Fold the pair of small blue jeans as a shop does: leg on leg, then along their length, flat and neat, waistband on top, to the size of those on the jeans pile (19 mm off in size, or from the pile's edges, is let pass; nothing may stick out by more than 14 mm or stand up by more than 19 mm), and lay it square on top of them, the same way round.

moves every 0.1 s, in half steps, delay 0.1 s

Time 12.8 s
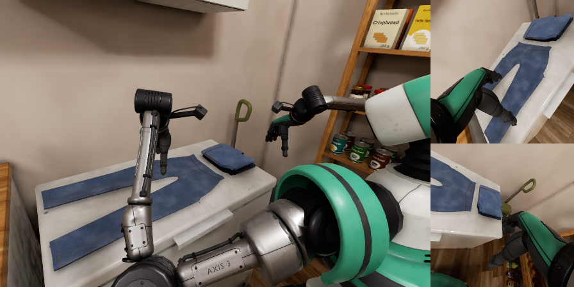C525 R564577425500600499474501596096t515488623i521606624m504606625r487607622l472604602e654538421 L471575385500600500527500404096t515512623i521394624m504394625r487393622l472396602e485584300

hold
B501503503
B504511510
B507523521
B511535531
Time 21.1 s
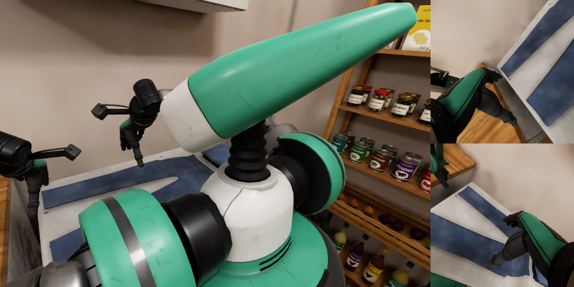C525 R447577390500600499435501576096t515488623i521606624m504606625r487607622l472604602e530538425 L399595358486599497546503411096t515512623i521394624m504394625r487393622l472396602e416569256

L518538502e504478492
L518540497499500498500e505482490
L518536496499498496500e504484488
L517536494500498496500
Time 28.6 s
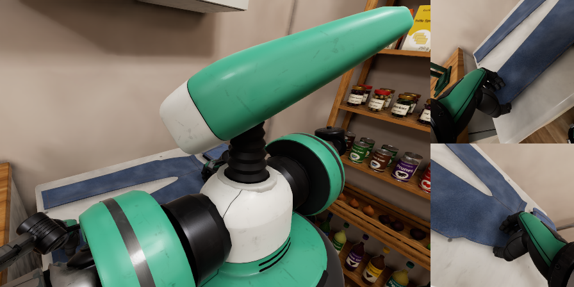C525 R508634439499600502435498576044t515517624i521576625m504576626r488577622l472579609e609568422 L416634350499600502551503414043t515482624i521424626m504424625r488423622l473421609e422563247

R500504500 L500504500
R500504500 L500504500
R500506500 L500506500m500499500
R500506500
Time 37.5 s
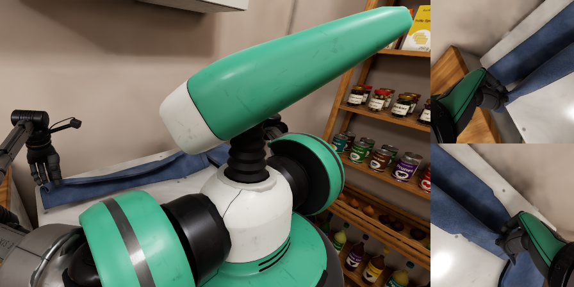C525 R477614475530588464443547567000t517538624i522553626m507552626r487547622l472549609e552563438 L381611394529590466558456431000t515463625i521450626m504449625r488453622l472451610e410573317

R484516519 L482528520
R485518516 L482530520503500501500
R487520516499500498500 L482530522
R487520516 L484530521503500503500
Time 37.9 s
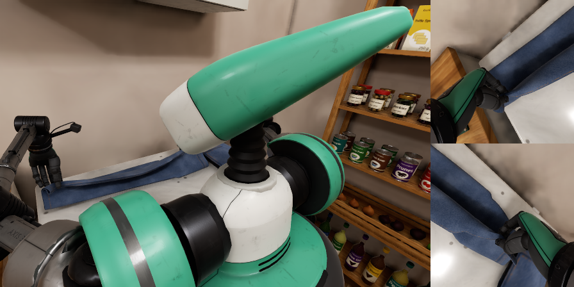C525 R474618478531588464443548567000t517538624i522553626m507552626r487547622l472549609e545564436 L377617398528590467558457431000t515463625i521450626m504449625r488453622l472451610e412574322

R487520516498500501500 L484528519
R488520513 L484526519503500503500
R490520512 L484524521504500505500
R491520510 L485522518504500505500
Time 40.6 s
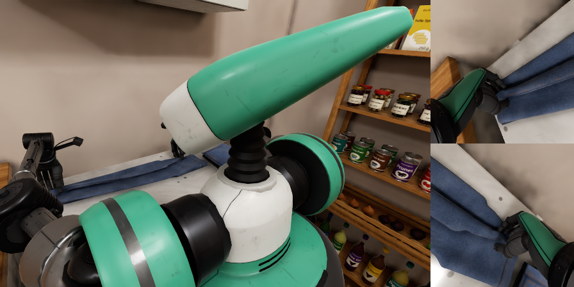C525 R468630486525592471440538570052t515513625i522578626m504581626r487583623l471582611e540570435 L367630410518596479562473427053t515486625i521418626m504420626r486420624l471417611e416578330

R501498502510500509500t500495499i499507499m500504499l502506498 L500500500507500506500i500496499r501494498l501495498
R498498501510500509500t500501500 L500498500508498505500t500499500m500499500
R500498500510500509500 L500498500508498505500i500501500
R500498500510500509500 L500500500508500505500
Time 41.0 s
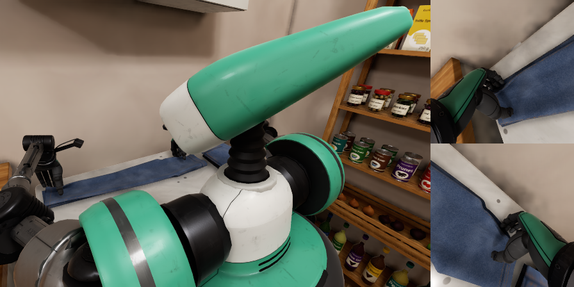C525 R467630486519596478438530573063t515508624i521585625m504585625r488585622l473587609e547570437 L367630410514598484564479426063t515492624i521414625m504415625r487414622l472413609e414580325

R502500499511502511500 L500500500507500506500e491502476
R501500497512500510500 L500498500509500507500
R502498499512500508500 L500496500509500507500
R500496500510500509500 L500498500508500505500
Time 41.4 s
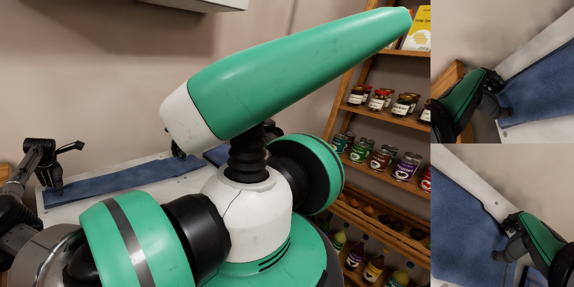C525 R467630486513598485436519575063t515508624i521585625m504585625r488585622l473588609e553570438 L366630411509599490564487425062t515492624i521415625m504415625r487414622l472412609e412581320

R500496500510500509500 L499500498507500506500
R500498500510500509500 L502500499507500506500
R502498499510500509500 L502498499507500506500
R501498497510500509500 L502496499508500505500
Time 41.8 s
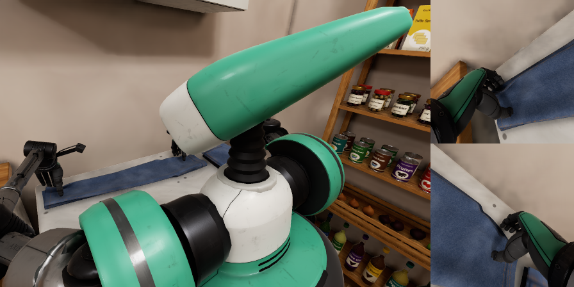C525 R467630487506600492435510576063t515508624i521585625m504585625r488585622l473588609e558570438 L366630411505600495565493424062t515492624i521415625m504415625r487414622l472412609e411582316

R501498497509500507500 L499498498507500506500
R499498498507500506500 L499498498506500504500
R500498500507500506500 L500498500506500504500
R502498499507500506500
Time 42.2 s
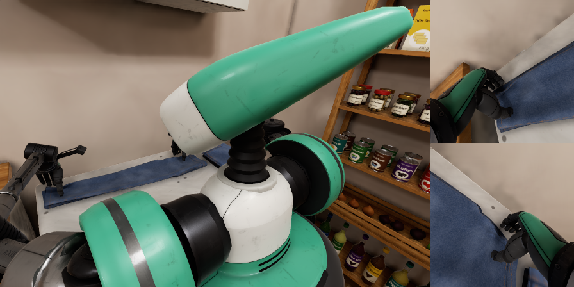C525 R467630486501600498435502576063t515508624i521585625m504585625r488585622l473588609e562570438 L366630411501600500565499424062t515492624i521415625m504415625r487414622l472412609e410583313

L502500499503500501500
hold
L500500500
hold
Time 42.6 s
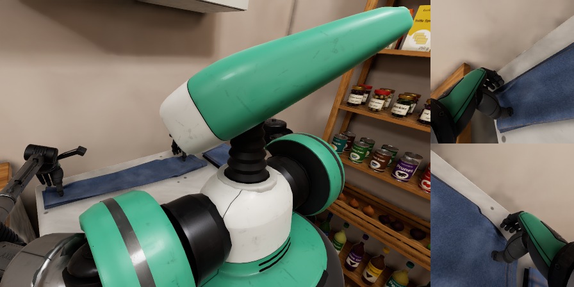C525 R467630486500600500435500576063t515508624i521585625m504585625r488585622l473588609e563570438 L366630411500600501565500424062t515492624i521415625m504415625r487414622l472412609e410583312

Rt500504500i500497500m500497500r500498500l500497500
R500494500t500506500i500495500m500495500r500495500l500495500 L497498503503500503500
R500486500t500506500i500495500m500495500l500495500 L493498505507500506500
R502480499500498500500t500505500i500495500m500495500r500495500l500495500 L492500507507500508500
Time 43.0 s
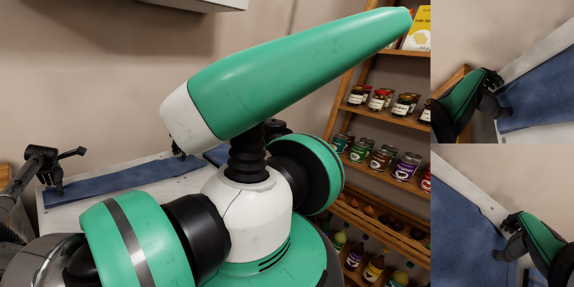C525 R467629487500600500435500576053t515513624i521581625m504581625r488581622l473583609e563570438 L365630412498600503565503424062t515492624i521415625m504415625r487414622l472412609e410584312

R504478499t500504500i500498500m500499500r500496500l500497500e504484500 L490500508507500508500
R506474500502498499500t501516498i500492499m500496499 L489500511510500509500
R506470500500496500500t500501500i500499500m500499500 L487498511510500509500
R508466499500496500500t501512498i500492499m500495499 L487500511509500507500
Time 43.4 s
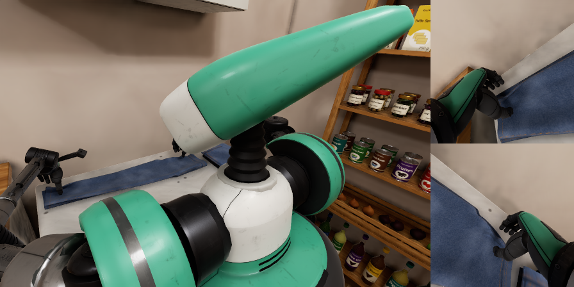C525 R468624486500600500434500575038t516523623i521575625m504577625r488578622l473580609e564567438 L363630414492599509564512424062t515492624i521415625m504415625r487414622l472412609e411585311

R510460498500496500500t499493501i500502501m500500501 L488500513507500506500
R516456496503496501500 L488504513507500506500
R519450495503494503500 L488502513507500506500
R524448495503492503500m500501500 L487502511506500504500
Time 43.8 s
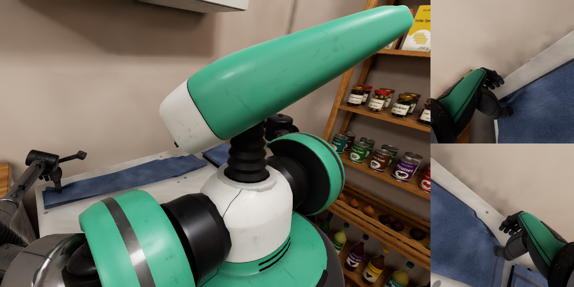C525 R471615486499600502431498573044t515517624i521576626m504577626r488578622l473580609e569565438 L360631417488598514564518425062t515492624i521415625m504415625r487414622l472412609e411586313

R528446494504492505500 L487502511503500503500
R530448493507494506500 L490504512
R531452491507494506500 L491502510503500501500
R531454491507492506500 L490502508
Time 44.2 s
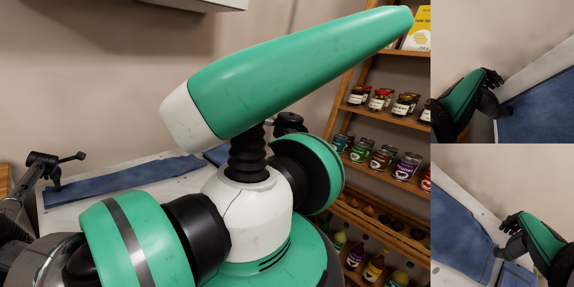C525 R476604485495600506428492569046t514516624i521577626m504577626r488578622l473580609e577562437 L357631419487598515563520425062t515492624i521415625m504415625r487414622l472412609e412586316

R532460488507492506500 L492502507
R532464488505494507500 L494502507
R530468489505494507500 L493502505t500499500
R526472490504494505500 L495502504
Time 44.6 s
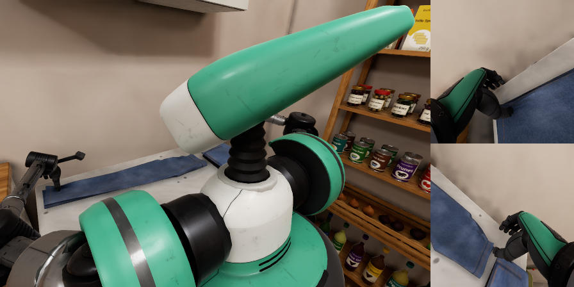C525 R483596483489599509425486565046t514516624i521577626m504578626r488578622l473580609e587561435 L356632421487598516563521425063t515493624i521415625m504415625r487414622l472412609e413586318

R522478490504496505500 L497502503
R512486493
hold
Lt500498500
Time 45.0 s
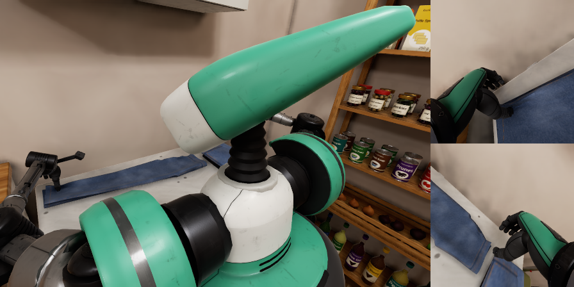C525 R486593481487598511424483563046t514516624i521577626m504578626r488578622l473580609e591561433 L356632421487598516563521425063t515492624i521415625m504415625r487414622l472412609e413586319

hold
L498500501t500497500i500503500m500503500r500503500l500504500
L500494500498502501500t500495500i500505500m500505500r500505500l500506500
L502486499497502499500i500505500r500505500l500506500
